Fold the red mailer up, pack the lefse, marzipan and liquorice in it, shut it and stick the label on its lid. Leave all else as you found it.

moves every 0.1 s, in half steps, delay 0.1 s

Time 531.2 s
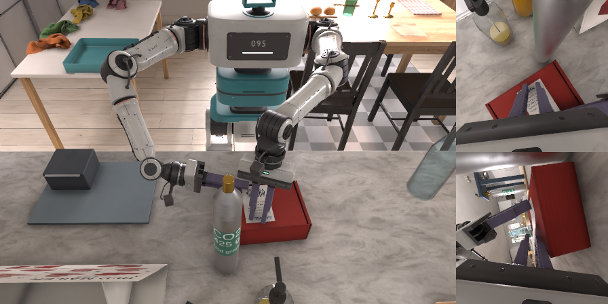C544 R516672390598515490489593534015e423616450 L521675366493597475405500530021e571609443

hold
R500498507 L502514496
R499496520 L502518496
R496496529
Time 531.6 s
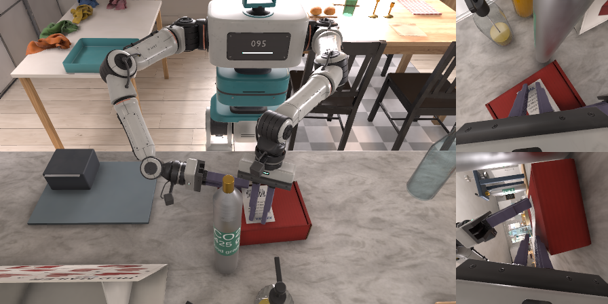C544 R516671392598515491489593534015e422616450 L521675366492596475405501530021e571609443

R493496536
R494494531501500504500
R496486519502500511500
R516478499502500518500
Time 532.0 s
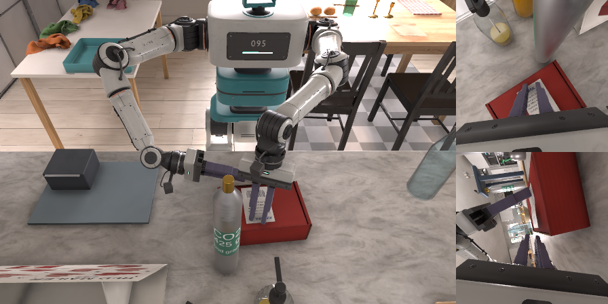C544 R515670399598517490487593534015e417612454 L521675366492596474405501530021e571609443

R539472479503498522500
R540482459502498518500
R522496439
R507514439
